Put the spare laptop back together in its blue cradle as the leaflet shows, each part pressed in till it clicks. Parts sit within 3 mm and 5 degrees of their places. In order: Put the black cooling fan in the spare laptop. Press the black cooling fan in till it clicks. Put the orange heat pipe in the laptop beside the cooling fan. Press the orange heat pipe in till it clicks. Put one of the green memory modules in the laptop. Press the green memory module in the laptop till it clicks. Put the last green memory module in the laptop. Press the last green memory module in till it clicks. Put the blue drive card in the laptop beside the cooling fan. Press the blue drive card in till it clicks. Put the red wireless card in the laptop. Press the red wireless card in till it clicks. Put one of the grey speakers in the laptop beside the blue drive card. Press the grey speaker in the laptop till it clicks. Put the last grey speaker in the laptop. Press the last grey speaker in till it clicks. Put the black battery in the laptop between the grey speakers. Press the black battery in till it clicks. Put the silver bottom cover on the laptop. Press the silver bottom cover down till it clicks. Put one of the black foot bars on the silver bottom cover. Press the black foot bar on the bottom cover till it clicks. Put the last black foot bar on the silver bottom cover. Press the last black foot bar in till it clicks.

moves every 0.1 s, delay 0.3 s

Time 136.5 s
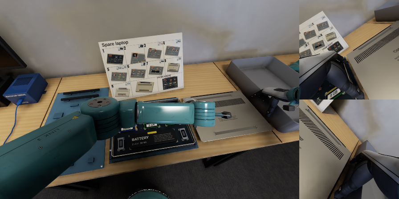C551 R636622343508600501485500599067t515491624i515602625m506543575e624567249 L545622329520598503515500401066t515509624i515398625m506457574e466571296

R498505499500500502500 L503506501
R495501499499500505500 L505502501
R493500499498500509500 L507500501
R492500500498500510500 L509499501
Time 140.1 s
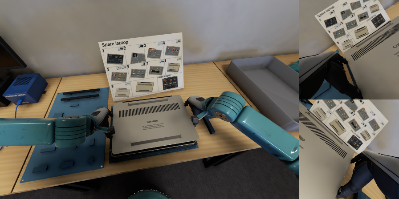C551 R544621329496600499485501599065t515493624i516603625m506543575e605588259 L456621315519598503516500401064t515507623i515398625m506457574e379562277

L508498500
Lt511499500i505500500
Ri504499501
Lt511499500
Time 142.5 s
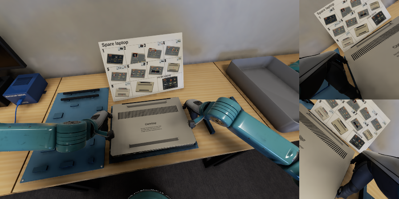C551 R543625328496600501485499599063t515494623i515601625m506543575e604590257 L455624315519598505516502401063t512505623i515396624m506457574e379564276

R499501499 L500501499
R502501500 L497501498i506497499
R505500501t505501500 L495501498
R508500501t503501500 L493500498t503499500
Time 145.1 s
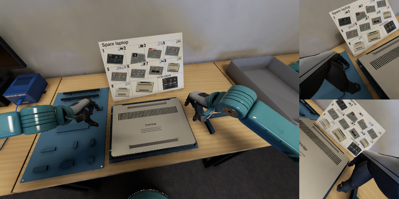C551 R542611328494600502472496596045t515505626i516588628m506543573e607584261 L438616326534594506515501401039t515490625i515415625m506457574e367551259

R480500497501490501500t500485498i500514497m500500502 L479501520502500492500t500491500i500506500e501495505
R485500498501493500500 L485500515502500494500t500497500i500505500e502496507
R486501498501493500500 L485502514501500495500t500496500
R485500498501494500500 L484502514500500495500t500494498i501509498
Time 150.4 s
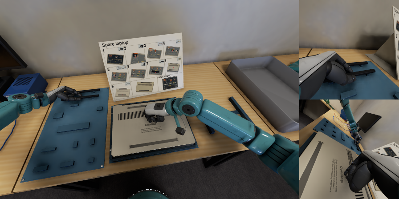C551 R499623323484599507408483536000t521544580i518546624m506544575e589589275 L401628364578562512515500401002t515466625i516441626m506457574e379573270

R504519498 Lt501489495i502511495m500500497
R503507498 Lt501489496m500500497
R501490499i499507502 Lt501489497m500500497
R499484500 Lm500500497
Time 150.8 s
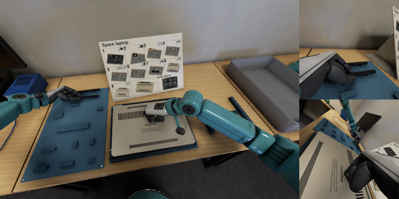C551 R499623323484599507408483536000t521544580i518546624m506544575e589589275 L401628364578562512515500401001t515466624i516443626m506457573e379573270

R498486501i500501500 Li501510497m500500497
Ri500498499
Lm500500497
R500500500
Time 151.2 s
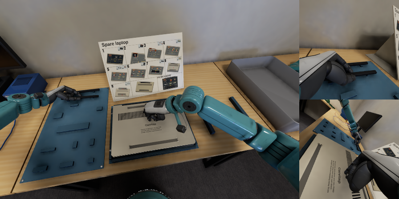C551 R499619322487599505408486536000t521544580i517550625m506544575e589587276 L401628363578562512515500401000t515465624i517443625m506457569e379572269

R502494500i500502501 L500498500
R506485500i500502501 L500495500m500500497
R518481501 L501486499e494496494
R531485502 L503477497
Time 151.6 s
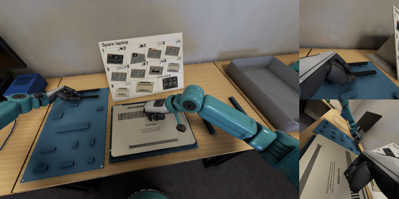C551 R499619322487599505408486536000t521544580i518546624m506544575e589587276 L401628363578562512515500401000t515465624i516443626m506456566e379572269

R541490503 L515474491t502490497m500499499
R547494503 L529477482
R550497503 L541485473
R550497503 L546493469
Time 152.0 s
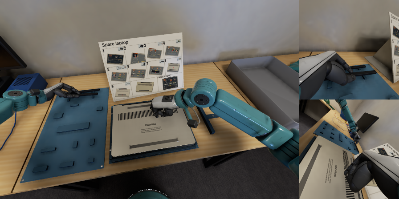C551 R509612323487599505408486536000t521544580i518547624m506544575e595583276 L402621363578562512516500401000t515465624i516443626m507456563e376570266

R544497504 L544498472500499500500
R536498503 L537500477
R531499502 L532500481
R527499502 L529500483
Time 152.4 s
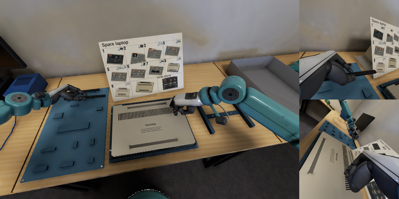C551 R529610324487599505408486536000t521544580i518548624m506544575e608577267 L419616351577562513516500401001t515465624i516443626m507455563e369562257

R520499502 L524499486500500499500e499477513
R515499501 L519499488e500480512
R513500501 L516501488e501485510
R513500501 L517502487e501489508
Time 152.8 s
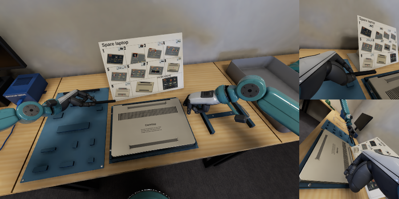C551 R542609325487599505408486536000t521544580i518548624m506544575e615573261 L431615343577562514517501401001t515465624i516443626m507455563e367555257

R513499501 L518501488e502493508
R515499501 L527501483e503495510
R516499502 L539500475e506497514
R513500501 L547500469500499500500
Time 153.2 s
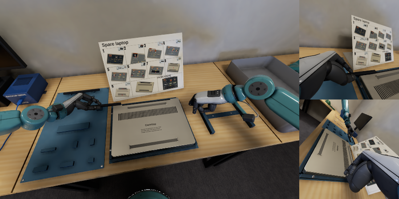C551 R547609325487599505408486536000t521544580i518548624m506544575e617571259 L439615338578561514517501401001t515465624i516443626m507455563e367548261

L549500468
R501500500 L549501468499499500500
L549501468
L549500468500499500500
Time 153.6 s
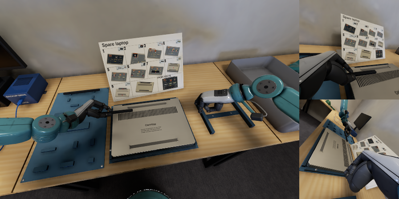C551 R553609325487599505408486536000t521544580i518548624m506544575e619570257 L455616328578561515518501402001t515465624i516443626m507455563e369547267

L549500469
L549500469e541528535
L548500469500499500500e547531533
L544501471e548533525
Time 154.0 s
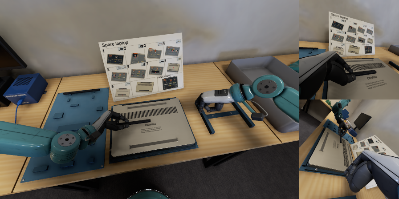C551 R553609325487599505408486536000t521544580i518548624m506544575e620570257 L475616314577562515519500402001t516465624i516443626m507455563e378553279

L539502475500499500500e546532517
L528506482e535525508
L516511490e518521498
L506510496e505514494
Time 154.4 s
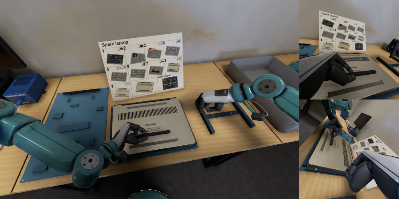C551 R553608325487599505408486536000t521544580i518548624m506544575e620569257 L495616301577562516520500402001t516465624i516443626m507455563e396566292

L501505499e501506496
hold
hold
L499505501500501499500
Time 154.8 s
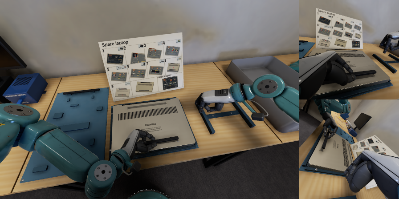C551 R553608325487599505408486536000t521544580i518548624m506544575e620569257 L501619297577562516521500402001t516465624i516443626m507455563e406575293

L499509501
L499509500
L500506500
L500504500
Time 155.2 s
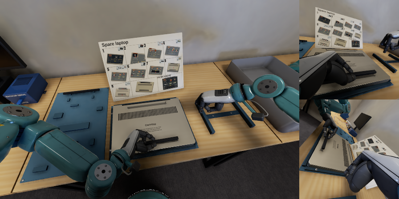C551 R553608325487599505408486536000t521544580i518548624m506544575e620569257 L501621297577561516520500402001t516465624i516443626m507455563e405575292

hold
L500501500
hold
hold
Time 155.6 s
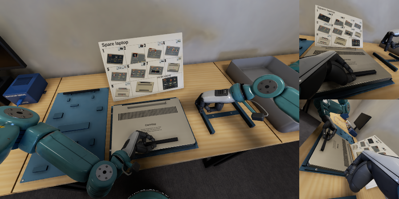C551 R553608325487599505408486536000t521544580i518548624m506544575e620569257 L501623297578561516520500402001t516465624i516443626m507455563e405576292

Lt501495499i501506498
Lt499500500i500501500
Lt500501500i500499500
Lt500502500i500498500
Lt500502500i500498500
Lt500503500i500497500
Lt499508500i499492500m500500503
Lt499509500m500500505
Lt499509500m500503506
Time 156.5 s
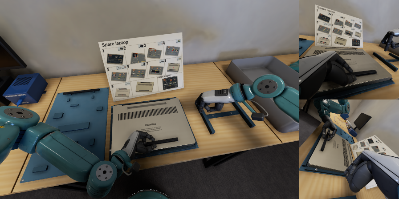C551 R553608325487599505408486536000t521544580i518548624m506544575e620569257 L501623297578561516520500402004t516467624i516441626m507455563e405576292

Lt499506500i499497500m500501506
Lm500499504
Lt499502500i500498499m500499504
Lt499499500m500500503
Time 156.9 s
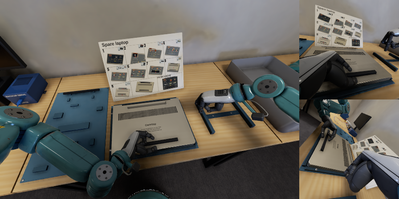C551 R553608325487599505408486536000t521544580i518548624m506544575e620569257 L501623297578561516520500402015t516476624i515434626m507457569e405576292

Lt500497500i500503500
Lt500493499i501507499m500500499
Lt500490498i501510498m500500497
Lt500493499i501506499
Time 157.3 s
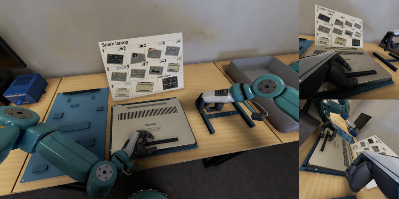C551 R553608325487599505408486536000t521544580i518548624m506544575e620569257 L501623297578561516520500402017t516477624i515433625m507457573e405576292

Lt500495499i500504499m500500497
Lt499504502i499492502m499500502
hold
Lt499504501
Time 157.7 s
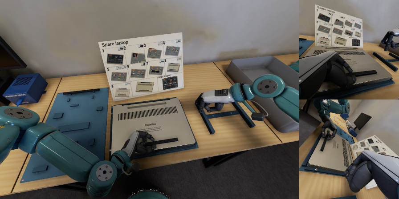C551 R553608325487599505408486536000t521544580i518548624m506544575e620569257 L501623297577561516520500402004t516468623i516441624m507457571e405576292

L500498499t499505500i499496500m500500502
L500494499t499505500
R496500498 L498487501t500503500
R489500493 L493479505
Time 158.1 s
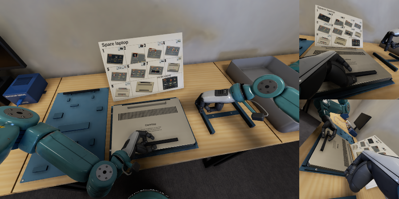C551 R553608325487599505408486536000t521544580i518548624m506544575e620569257 L501623297578561516520500402011t516471624i516434626m506457573e405576292

R480500487 L483479513t500496500i500502500
R471500482 L470485522t501487497i502511497m500500498e465467493
R463501477 L461493529500501500500t500496500i500503500m500499500e457463485
R457500473 L457499532t501489497i502511497m500500498e456465477
